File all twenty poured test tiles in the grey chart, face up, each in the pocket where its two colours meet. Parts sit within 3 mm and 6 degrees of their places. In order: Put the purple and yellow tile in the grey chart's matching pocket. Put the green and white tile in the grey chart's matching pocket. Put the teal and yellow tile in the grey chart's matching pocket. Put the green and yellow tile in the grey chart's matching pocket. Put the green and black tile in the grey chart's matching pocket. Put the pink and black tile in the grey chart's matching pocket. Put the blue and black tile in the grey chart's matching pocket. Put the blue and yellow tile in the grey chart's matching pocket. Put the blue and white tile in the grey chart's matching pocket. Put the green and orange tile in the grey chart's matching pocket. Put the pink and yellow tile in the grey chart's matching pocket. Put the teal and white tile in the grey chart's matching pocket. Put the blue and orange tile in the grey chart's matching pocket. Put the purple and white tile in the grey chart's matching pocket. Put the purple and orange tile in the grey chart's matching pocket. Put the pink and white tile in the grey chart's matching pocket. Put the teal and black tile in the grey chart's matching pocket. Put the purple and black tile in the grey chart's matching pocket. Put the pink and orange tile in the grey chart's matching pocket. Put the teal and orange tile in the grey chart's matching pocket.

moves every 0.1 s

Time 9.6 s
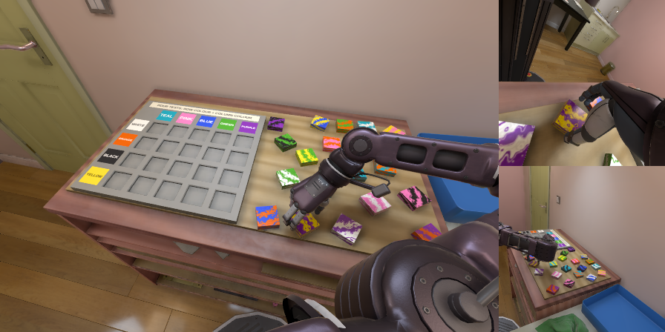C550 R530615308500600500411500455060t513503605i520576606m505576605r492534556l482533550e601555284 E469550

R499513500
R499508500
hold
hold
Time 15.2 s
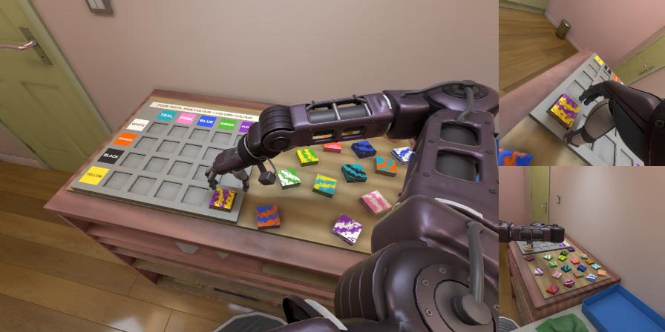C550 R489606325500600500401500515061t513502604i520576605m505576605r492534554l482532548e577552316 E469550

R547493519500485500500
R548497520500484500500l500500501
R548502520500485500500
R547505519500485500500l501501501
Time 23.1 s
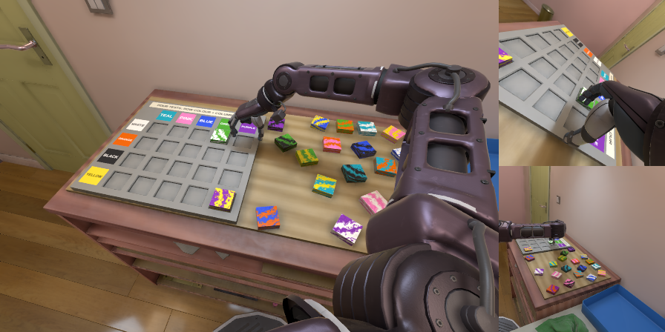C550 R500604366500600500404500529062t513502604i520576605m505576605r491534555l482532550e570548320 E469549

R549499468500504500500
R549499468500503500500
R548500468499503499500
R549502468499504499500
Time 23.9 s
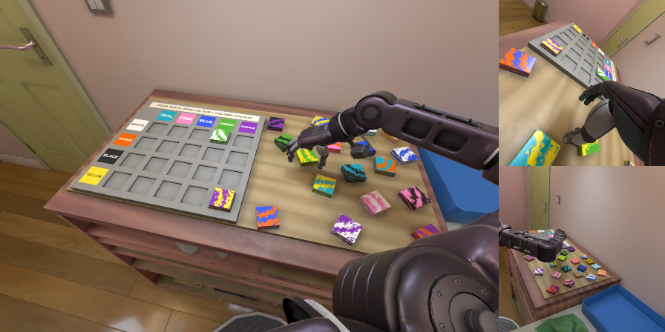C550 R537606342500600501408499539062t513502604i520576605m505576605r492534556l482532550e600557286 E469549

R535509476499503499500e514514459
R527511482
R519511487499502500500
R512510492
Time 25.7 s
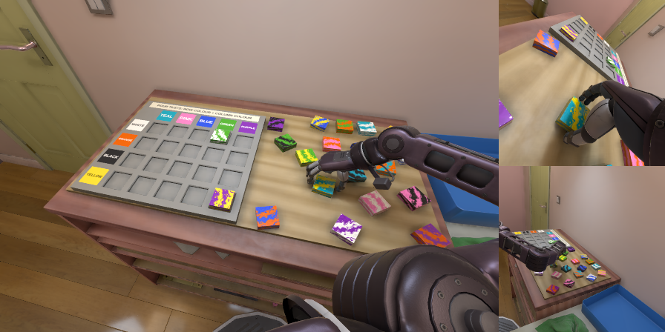C550 R549619334500600500409500542062t513502604i520576605m505576605r492534556l482532550e604562272 E469550

hold
R498501500t500512500i500488500m500488500
Rt500502500i499500500m499500500
Rt500510499i499497499m500497499r500500498l500501499
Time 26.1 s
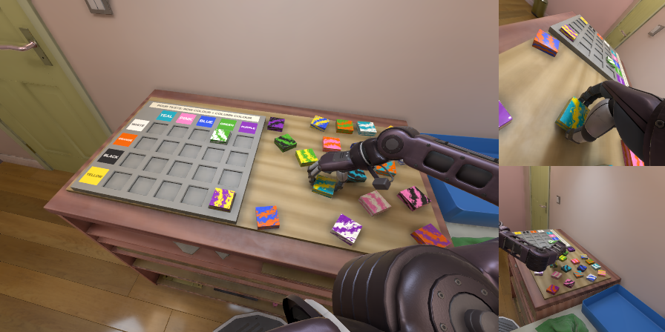C550 R548619334500600500409500542049t513507605i520569606m505569605r492534555l482532550e604562272 E469550

Rt501518498i499494499m500495498l501500498
R499497500t501520497i500492499m500493498r500500497
R499492500t501520497i500490499m500490498l501500498
R499485500r500500498l501500498
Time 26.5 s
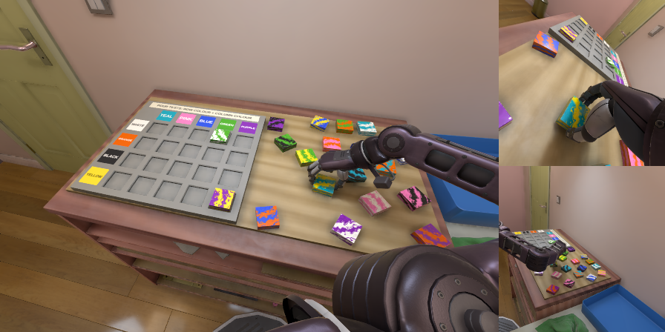C550 R549617334500600500409500542047t513510604i520569605m506569605r492534553l483533548e604562272 E469550

R496479500r500500498e501502497
R483477500r500500498l500500498
R468478501500499499500
R452482501500498499500r500500498l500500498
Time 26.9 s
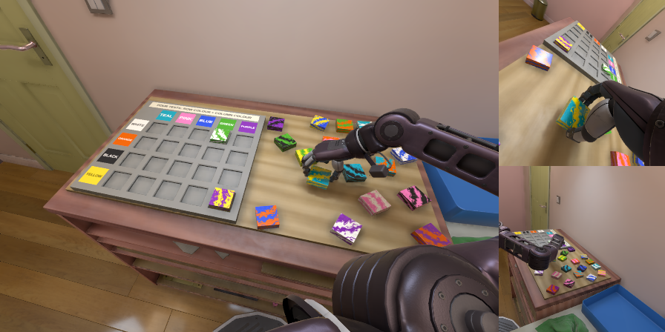C550 R541609335500600500409500541047t513510604i520569605m506569605r492534550l482533546e604561274 E469550

R443486502500497500500
R438491501
R438493502500497500500t502519497r500501498l500501499
R437495501
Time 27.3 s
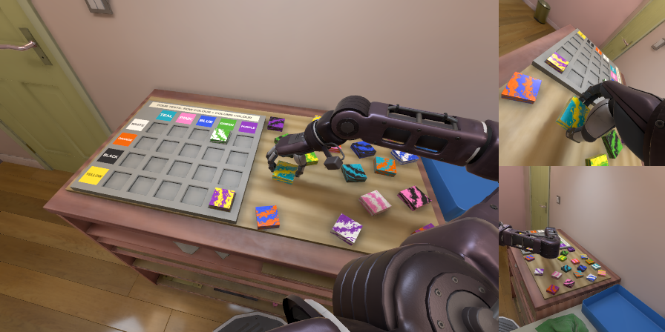C550 R518605335501600500407501538047t513510604i520569605m506569605r492534548l482533544e597555292 E469550

R438495501500497501500
R437496501
R438497501500498501500e455485546
R437498501501497500500e449484544
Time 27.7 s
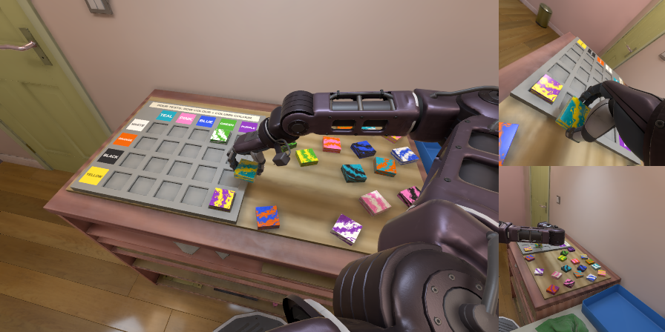C550 R494605336500600499406500535047t513510604i520569605m506569605r492534548l482534544e582551311 E469550

R438498501501497500500e446485539
R438499501
R439499500500498500500
R439501500500497500500
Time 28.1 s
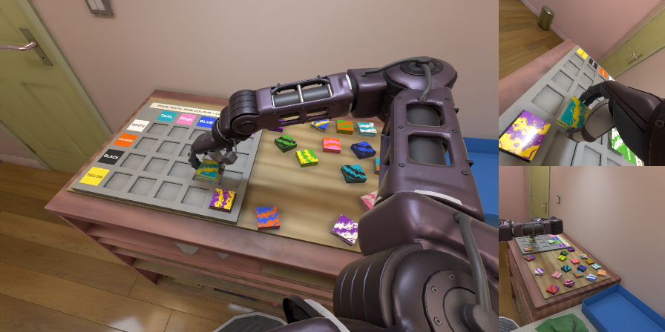C550 R471604337501600500405501531047t513510604i520569605m506569605r492534548l482534544e561547325 E469549

R438501501500497501500e442496518
R438501501500498501500
R438501501501498501500
R439501501501498500500
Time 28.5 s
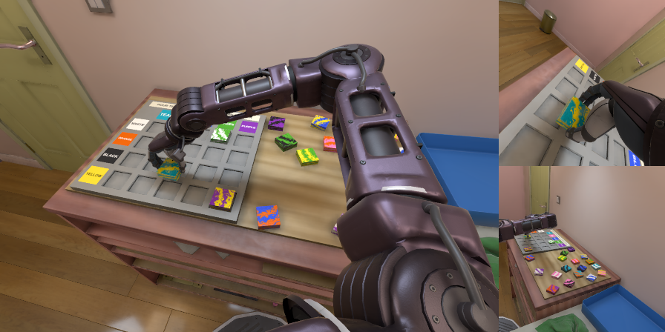C550 R447604337500600500404500528047t513510604i520569605m506569605r492534548l482534544e538545331 E469550

R439503502501497500500
R439504502
R441505501500498501500e443509492
R446506501500498501500e446510489
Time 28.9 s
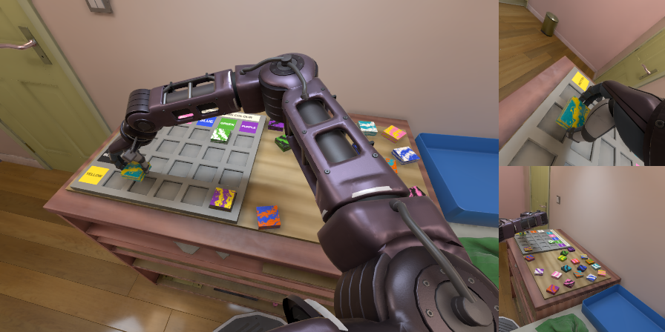C550 R424606338501600499403501525047t513510604i520569605m506569605r492534548l482534544e515548330 E469550

R453507501501498501500e453511487
R463508501e463513488
R473509501501499500500e472511489
R483507502
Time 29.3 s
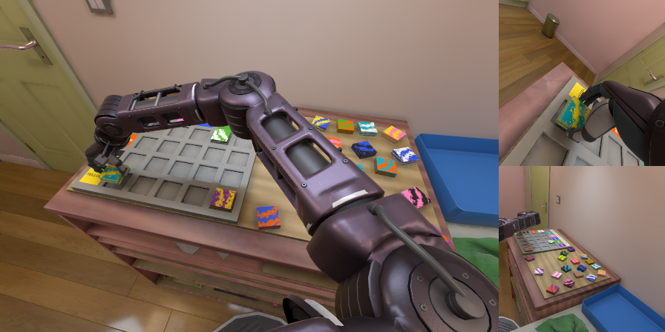C550 R411610339501600500403501523047t513510604i520569605m506569605r492534548l482534544e499552325 E469549

R491507501
R496503500
hold
hold
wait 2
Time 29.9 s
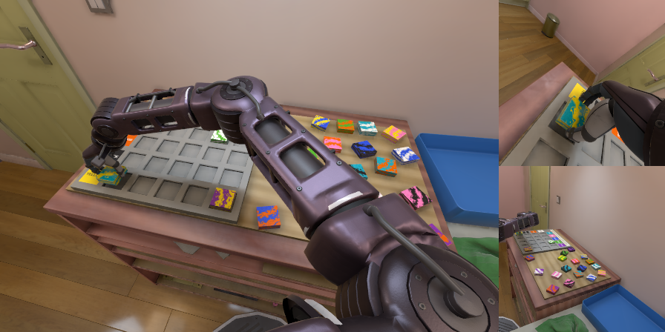C550 R409611339500600500403500523047t513510604i520569605m506569605r492534548l482534544e496554324 E469550

hold
R501499498
hold
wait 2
R501505499
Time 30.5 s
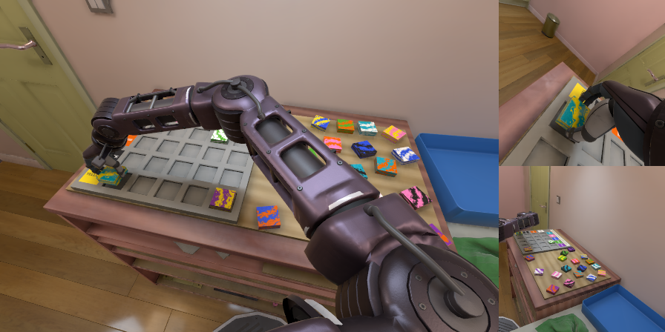C550 R409611339500600500403500523047t513510604i520569605m506569605r492534548l482534544e496553324 E469550

R502509499
R502511499
R501508499
R500506499
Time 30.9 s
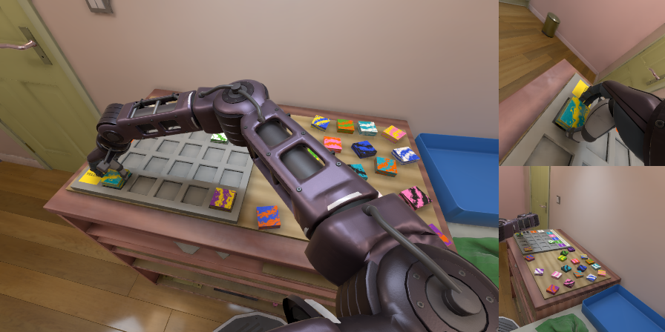C550 R410614339500600500403500523047t513510604i520569605m506569605r492534548l482534544e497555324 E469550

R500504499
hold
hold
hold
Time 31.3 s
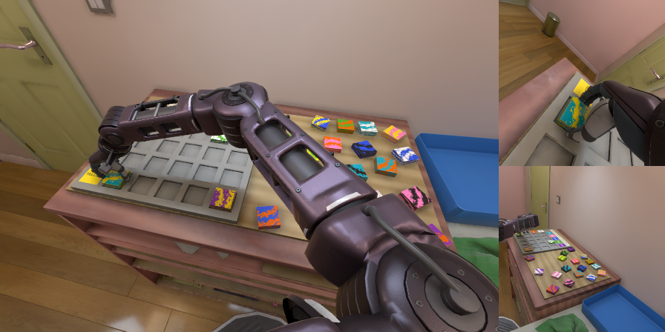C550 R410616339500600500403500523047t513510604i520569605m506569605r492534548l482534544e497556324 E469550

R500501499t500514499i499492500m499493499r500501499l500501499
R500502499t500505500i500497500m500497500r500501500l500501500
Rt500499500i500501500m500501500r500499500l500500501
Rt500497500i500504500m500503500r500499500l500499501
R500499499500500500500t500496500i500505500m500505500
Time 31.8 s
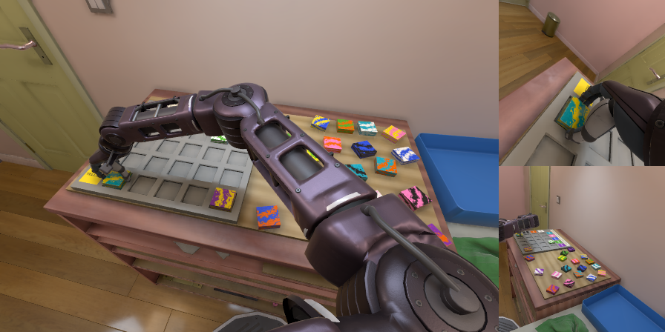C550 R410616339500600500403500523050t513507605i520570605m506570605r492534548l482534544e497557324 E469550

R500496498t500494500i500507500m500508500r500500503l501499502
R499489498t500496500i500506500m500508500l501499503
R502481499500501500500i500502500m500503500r499501505
R516478501500504500500r500500504
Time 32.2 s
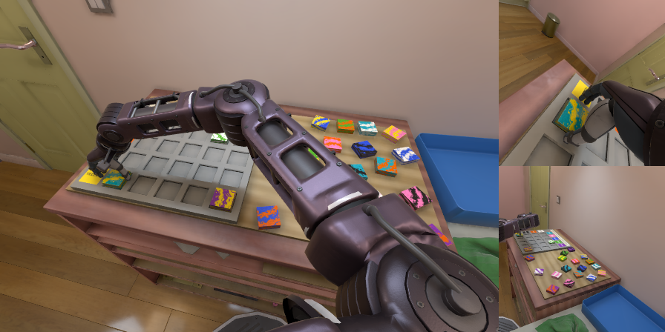C550 R410613339500600500403500523063t513502605i520577605m506578605r492534551l482533547e498555324 E469550

R533478505500508500500m500498500r500500504l500500501
R550483508500512500500l500500501e548477516
R559488509500515500500l500500501e554479514
R563493509500516500500l500500501e557483510
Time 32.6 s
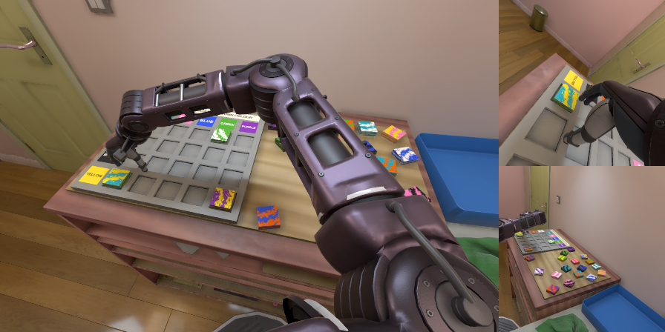C550 R426606342500600500407500536062t513502605i520576605m506576605r492534555l482533548e514547330 E469550

R564495509500516500500l500500502
R563496509500516499500
R563496509499516499500
R563498509499516499500
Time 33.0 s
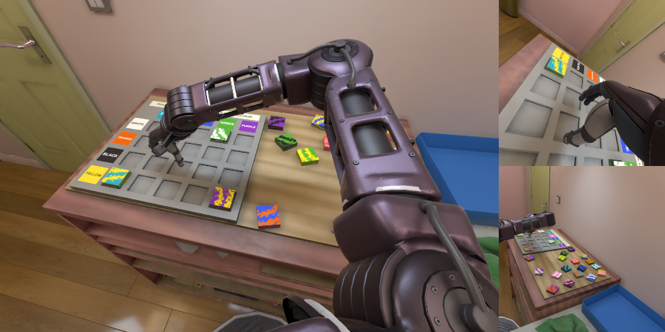C550 R451603346499600500417499556062t513502605i520576605m506576605r492534555l482533550e536543331 E469550

R563499509500516499500e557499491
R563500510500516499500
R563499510500516499500
R563501510500516499500
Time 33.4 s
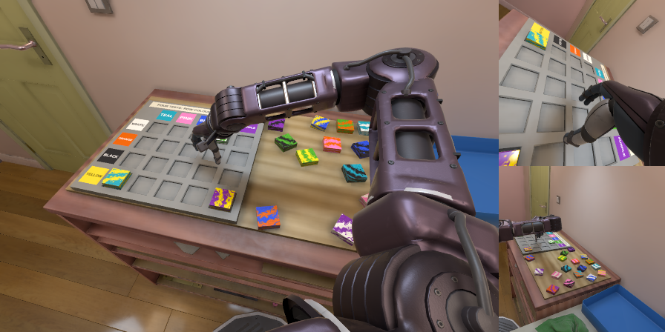C550 R475604349500600500431500572062t513502605i520576605m506576605r492534555l482533550e557545326 E469549

R563501510500516499500
R563502509500516500500
R562502509500516500500
R562503509500515499500
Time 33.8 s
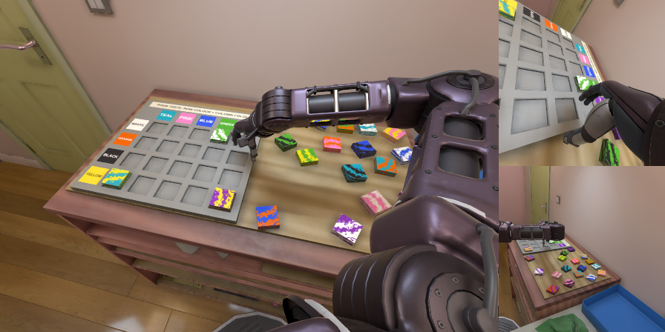C550 R499605353499600500447499585062t513502605i520576605m506576605r492534555l482533550e576549316 E469550

R562504510500516499500
R562505510500516499500
R560505510500515500500
R555506509500514499500
